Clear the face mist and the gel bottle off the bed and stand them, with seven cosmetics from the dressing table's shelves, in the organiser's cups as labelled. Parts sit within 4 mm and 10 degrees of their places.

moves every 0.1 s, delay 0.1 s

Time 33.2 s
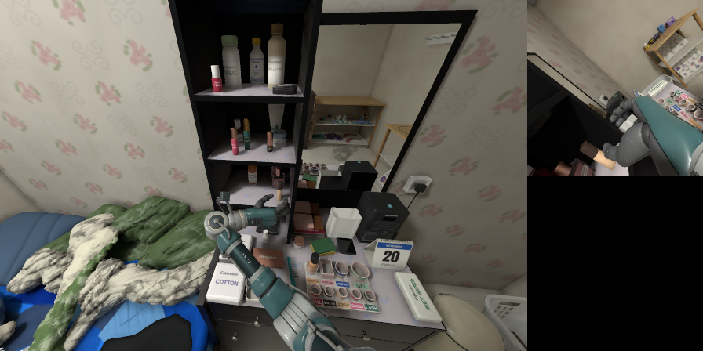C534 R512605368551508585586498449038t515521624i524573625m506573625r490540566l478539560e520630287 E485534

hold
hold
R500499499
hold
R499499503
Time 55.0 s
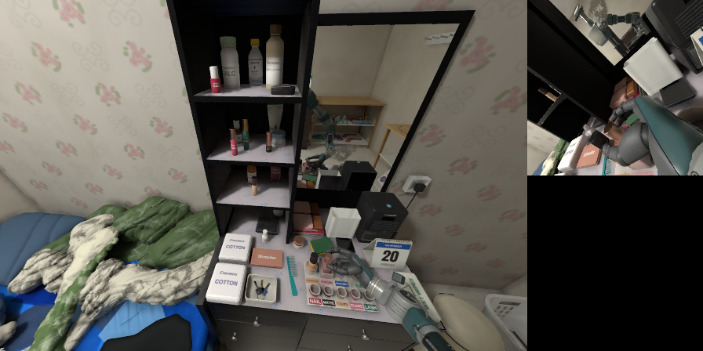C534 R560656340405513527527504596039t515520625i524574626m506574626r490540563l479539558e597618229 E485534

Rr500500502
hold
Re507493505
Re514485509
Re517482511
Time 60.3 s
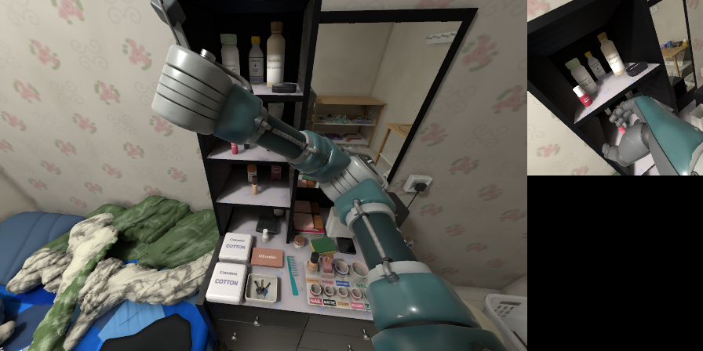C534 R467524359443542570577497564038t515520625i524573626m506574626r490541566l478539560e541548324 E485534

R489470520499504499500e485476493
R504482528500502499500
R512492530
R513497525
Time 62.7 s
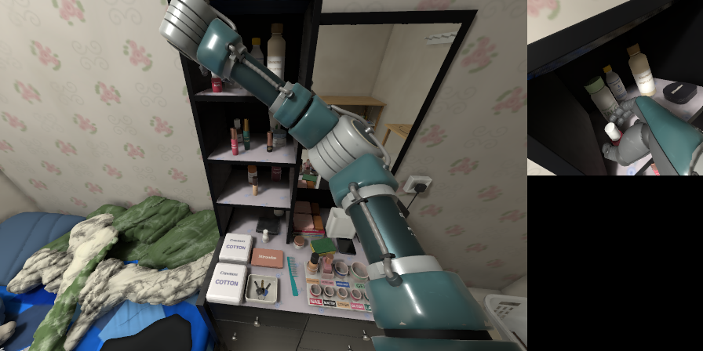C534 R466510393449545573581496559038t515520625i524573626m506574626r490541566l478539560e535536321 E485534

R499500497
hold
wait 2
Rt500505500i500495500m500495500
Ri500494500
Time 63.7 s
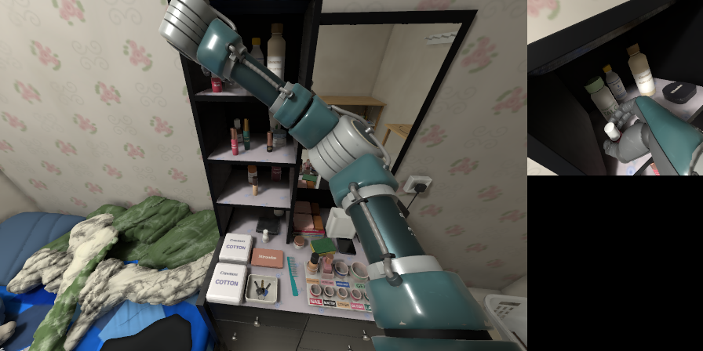C534 R466510392449545573581496559022t515528625i524565626m506565626r490541566l478539560e535536321 E485534

Rt500505500i500494500m500494500
Rt499500500i500494500m500494500
Rt500505499i499497499m500498499
Rt501510497i499496498m500497498r500500498l501500498
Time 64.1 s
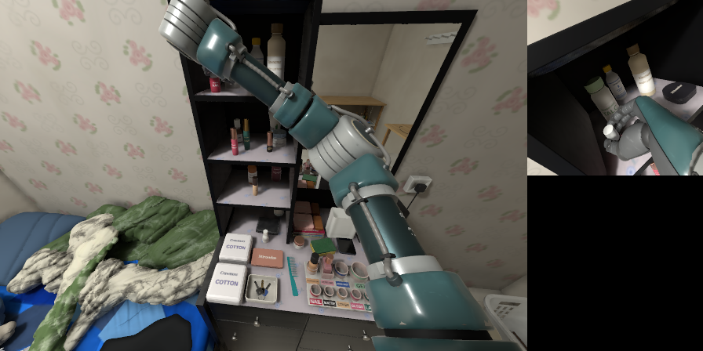C534 R466510392449545573581496559018t515528625i524560626m506561626r490541566l478539560e535536321 E485534

Rt501516495i499496498m500496497r500500497
Ri499495498l501501497
Rt501514496i499492498m500493497r500500497l501500497
Rt500509498i499493498m500495498r500500497
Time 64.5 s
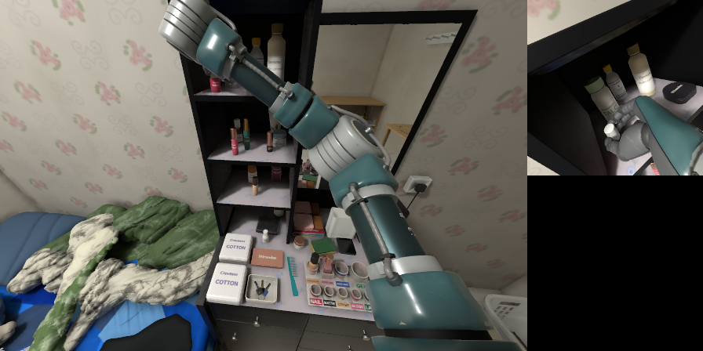C534 R466510392449545573581496559016t516531624i524562626m506562625r490541563l479540557e535536321 E485534

Rl500500498
Ri499494498r499500497l500500498
Rl500500498
Re498505501
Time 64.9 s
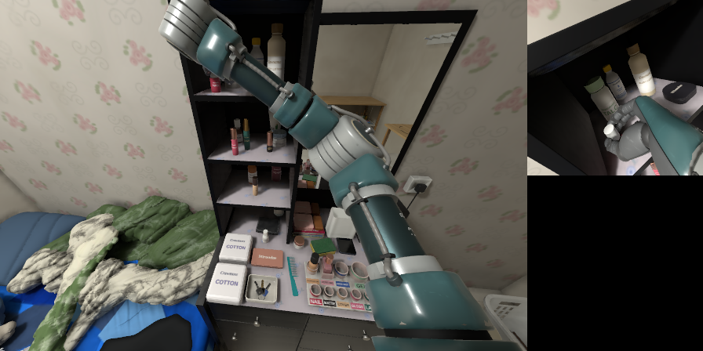C534 R466510392449545573581496559016t515530624i524561626m506561625r490540560l479539554e535536321 E485534

Rt501510497r500501497l500501498e490515504
Re484522505
Re482523504
R499499498e481523502
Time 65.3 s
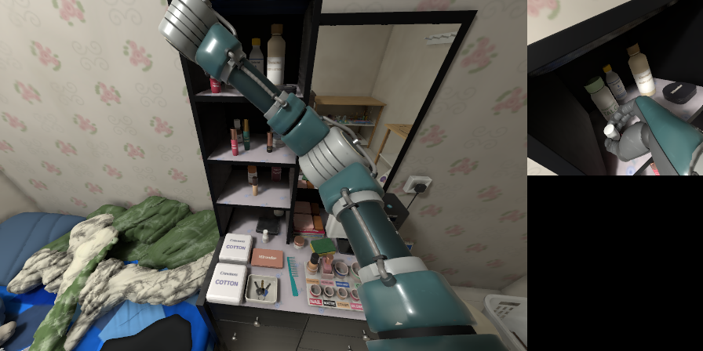C534 R466510392449545573581496559016t515530624i524560625m506561625r490541557l479540552e531541323 E485534

Rt502511497r500501499l500501499e479522501
Re478522499
Re476519498
Re479517497
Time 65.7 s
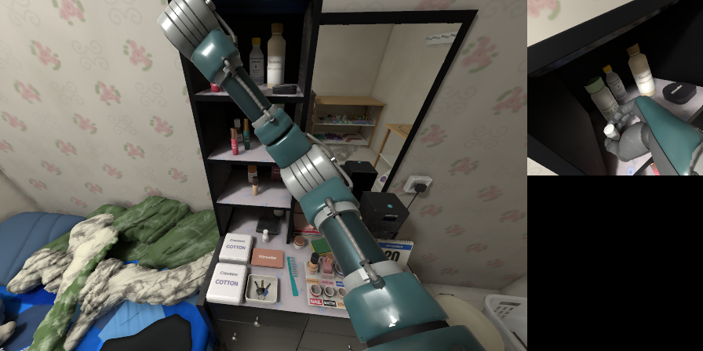C534 R466510392449546573581496559016t515530624i524561626m506561625r490542556l478541551e523550323 E485534

R499496498502500502500
R500494497504500503500
R505495490
R507498481
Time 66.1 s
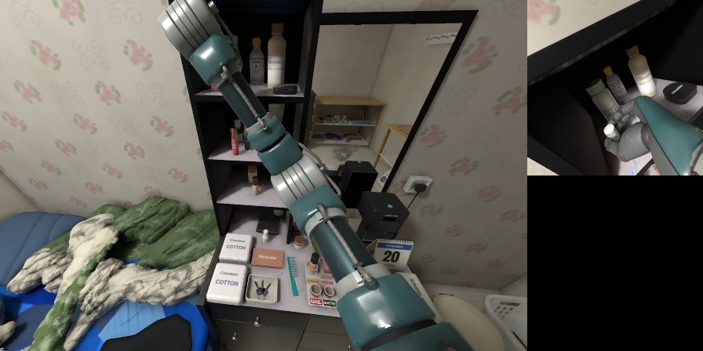C534 R467508392448542574581496559016t516530624i524561626m506561625r490542556l478541551e518555323 E485534

R505499471
R500499465e503502501
R493499464t501512497i499494498m499495498r500501500
R489500466t502514497i499493498m499494498
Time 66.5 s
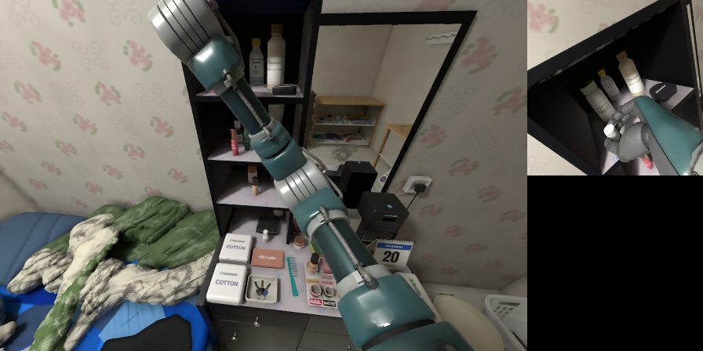C534 R468509380448541575581496559016t515530624i524561626m506561625r490542556l478541551e519558323 E485534

R487501471t502514496
R487499475e469513492
R489500476t501510497i499494498m500495498
R493513474500501500500e443540474
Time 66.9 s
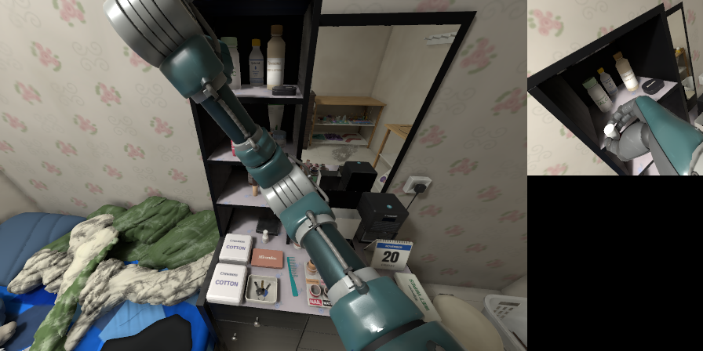C534 R463509368448542574581496559015t516531624i524561626m506561625r490543556l478541551e512559321 E485534

R502523472500503500500e437553464
R511539474499505500500t501512497e458557466
R521547476500507499500t502513497i499494498e482556473
R529553481500508499500t502514496i499493498m500494498e498557477
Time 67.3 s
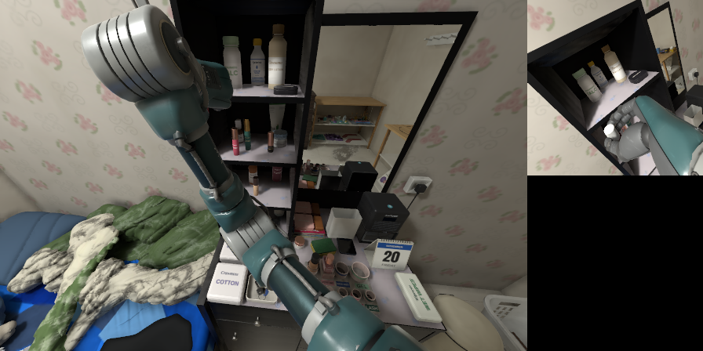C534 R466520357451542577583496555016t516530624i524560625m506561625r490543556l478541551e492578310 E485534

R531554484500508500500e510556480
R532554486499508500500
R534554487499508499500
R535554488500509499500e535551483
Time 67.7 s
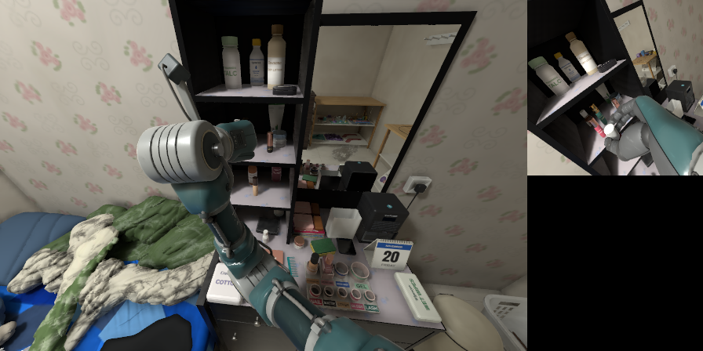C534 R479544350460542581589496545015t516531624i524561626m506561626r490543556l478541551e494602301 E485534

R535554489500509500500e541548482
R535553489499509500500e546543480
R534552489499509499500e551539477
R534551489499509499500e542540462
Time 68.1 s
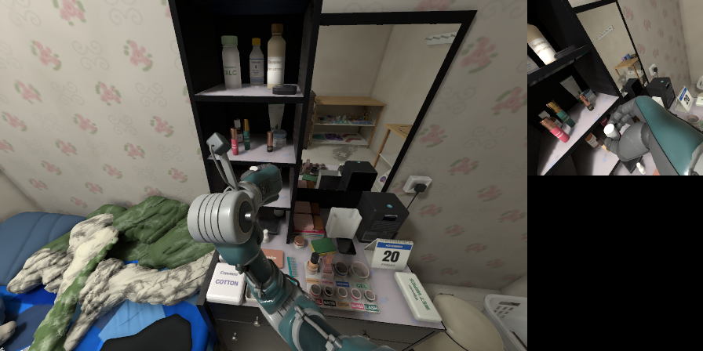C534 R495567346471542586594496533015t516531624i524561626m506561626r490543556l478541551e511623292 E485534

R535551488499509500500e535538449
R535551487499510500500t501512497e539532447
R535551487499510500500t501510497i498494498m500495498e544525450
R535550487499510500500e545518450
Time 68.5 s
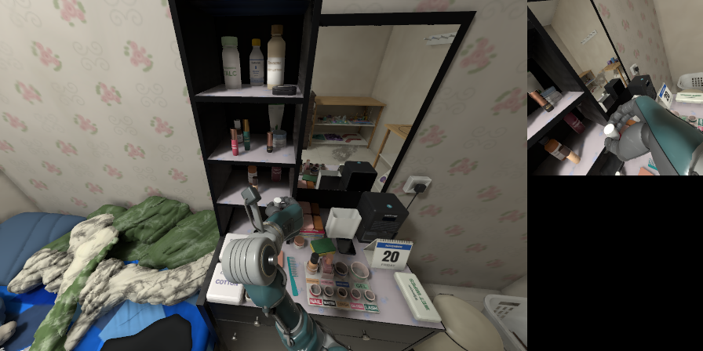C534 R511590341484543589598496520015t516530624i524561626m506561626r490543556l478541551e529639273 E485534

R535550486499511500500e543512449
R534550484500512500500e540506449
R533550482500512499500e537501451
R532551481499512499500e531497453
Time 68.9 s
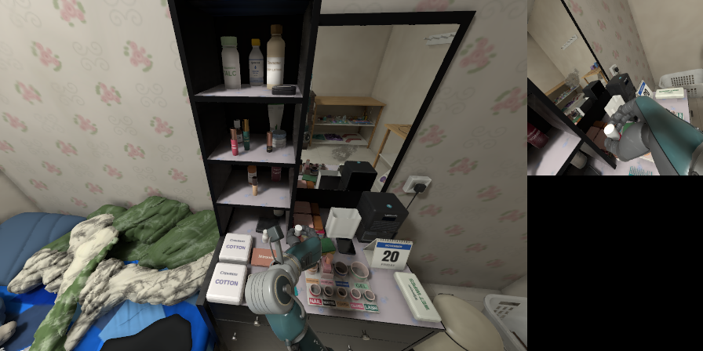C534 R527612335498544590600496504016t516530624i523561626m507561626r490543556l478541551e548645250 E485534

R530551480499512500500e519495451
R526553479499512500500t501513497i499493498e512494454
R522554479499511500500t501514496m499494497e510493463
R516552482500509500500e507493473
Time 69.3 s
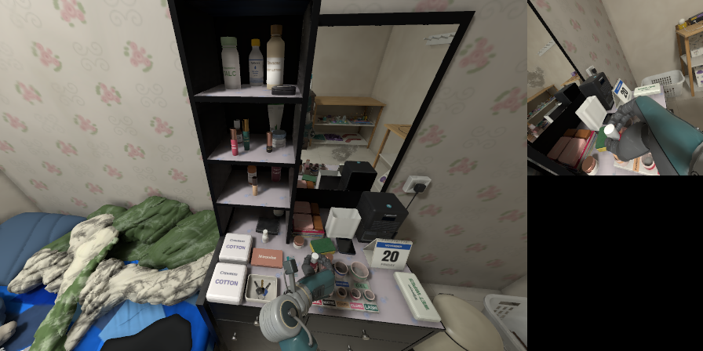C534 R540635326514545588599495487016t516530624i523561626m507561626r490543556l478541551e557643230 E485534

R510549487500506500500e503495482
R504538492499504500500m500494498e500498490
R501525496
R499513499
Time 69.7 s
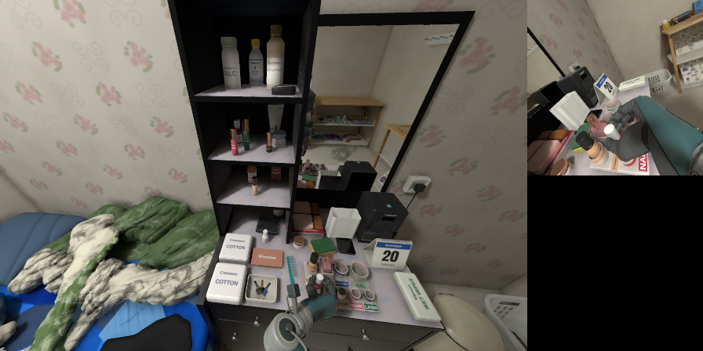C534 R545654321521545587598495479015t516530624i524561626m506561625r490543556l478541551e559640221 E485534

Rt501510497i499494498m500496498
hold
hold
Ri500495499
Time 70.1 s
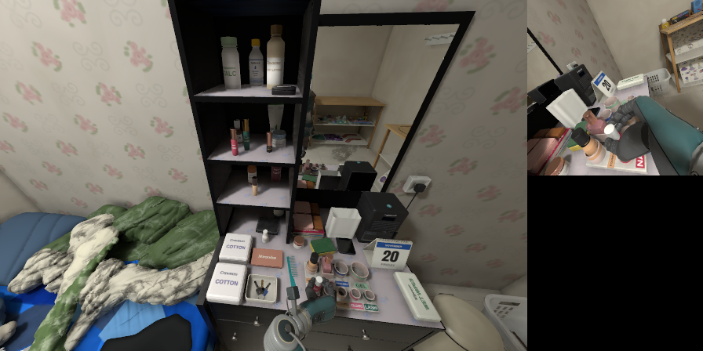C534 R545656321521545587598495479016t515530624i524560625m506561625r490543556l478541551e559640220 E485534

hold
R500499501
hold
hold
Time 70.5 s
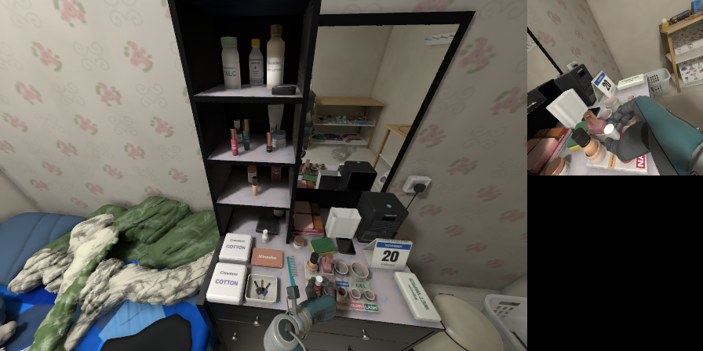C534 R545656321521545587598495479016t516530624i524561626m506561625r490543556l478541551e559640221 E485534

hold
R498500500
R498501500
R498502500
R498504500
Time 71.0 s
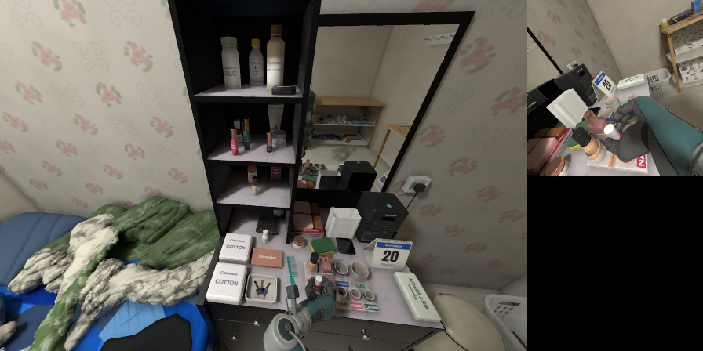C534 R545656321521545587598495479016t516530624i524561626m506561625r490543556l478541551e558641221 E485534

R499505500
R499505500
R499505499
R499506499
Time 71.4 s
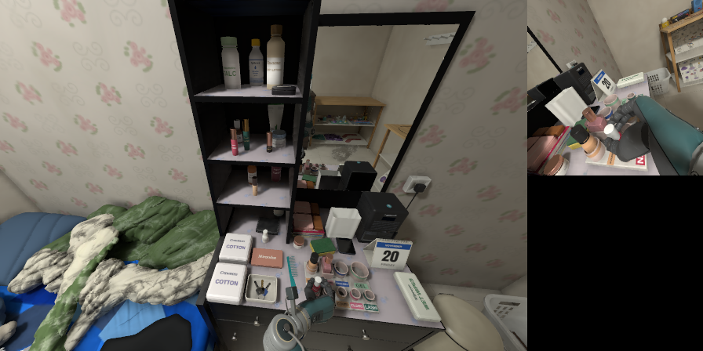C534 R544659322521545587598495479016t516530624i524561626m506561625r490543556l478541551e558641221 E485534

R500506499
R500505500
R499505500
R499505500
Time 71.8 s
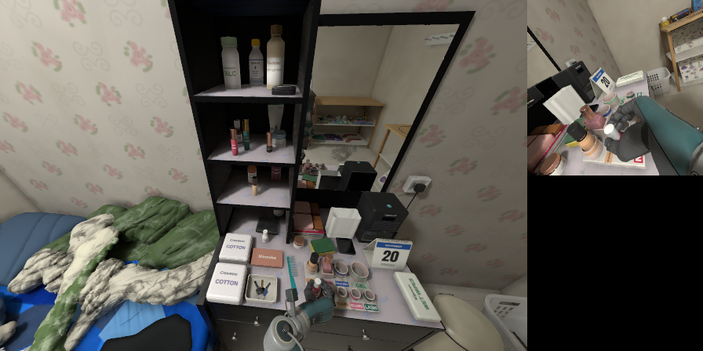C534 R544661322521545587598495479016t516530624i524561626m506561625r490543556l478541551e558641221 E485534

R499505499t502510498i498494498
R499505499
R499506500
R499504500
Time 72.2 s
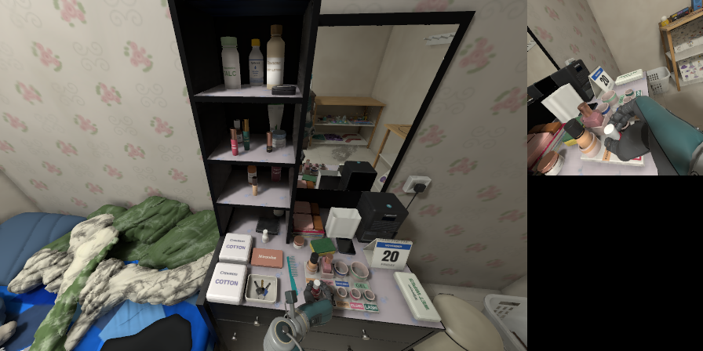C534 R544664321521545587598495479016t516530624i524561626m506561625r490543556l478541551e557641221 E485534

hold
R499500500t502511497
hold
hold
Rt501511497i499493498
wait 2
R500500499t501507499i499496499m500497500
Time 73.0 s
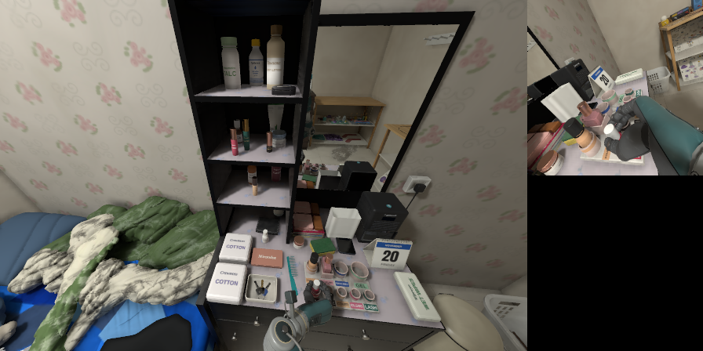C534 R544664322521545587598495479016t516530625i524561626m507561625r490543556l478541551e557641221 E485534

Rt500501500i500499500m500499500
Rt500499500i500501500m500501500
R499500500t500499500i500502500m500502500
Rt500498500i500502500m500503500
Rt500498500i500503500m500503500
Rt500493500i500509500m500507500r500499502l500499501
Rm500508500r500497504l500499503
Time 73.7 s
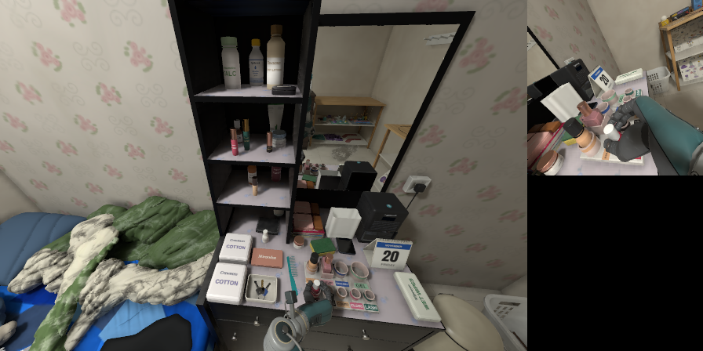C534 R544664322521545587598495479021t516527625i524563626m507564625r490543556l478541551e557641221 E485534

Rt499496500m500506500r500498506l501497504
Ri500502499r500499504l501499505
Rr500500502
Rr500500502l500500503
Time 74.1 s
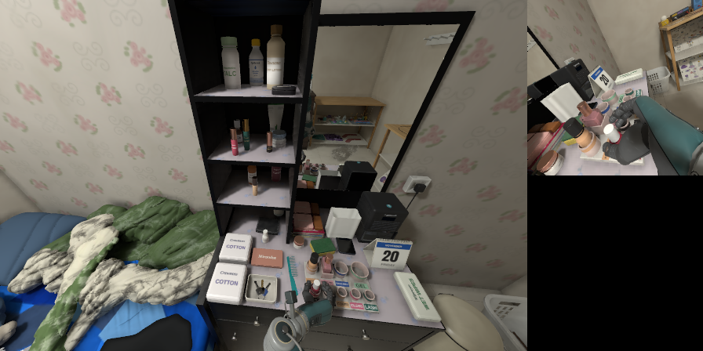C534 R544664322521545587598495479035t515522625i524571626m507572625r490540561l479539555e557641221 E485534

hold
Rr500500502l500500502
Rr500500502
Rr500500502
Rr500500502
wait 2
R498496491t500498499i500502500m500502500l500500501
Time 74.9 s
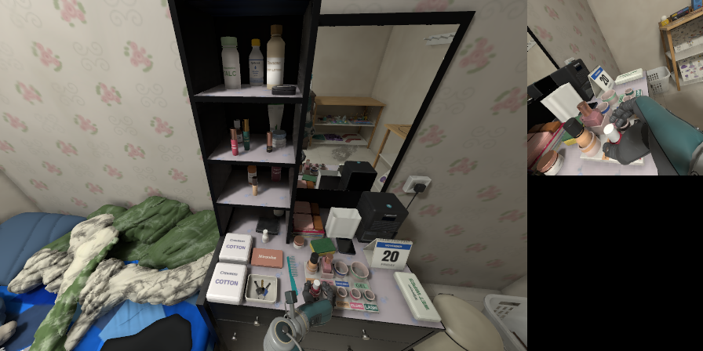C534 R544664322521545587598495479035t515522625i524572625m507572625r490540566l478539559e557641221 E485534

R495491481
R493487473
R493484471
R493482474
